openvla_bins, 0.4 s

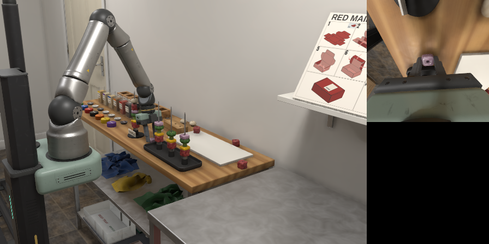R -143 75 1784, 12 98 15, 79 -18 58, 31. Base. Camera 1532, 0 -95 -31

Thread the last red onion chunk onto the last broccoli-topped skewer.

187 113 135 125 134 128 66 128 128 128
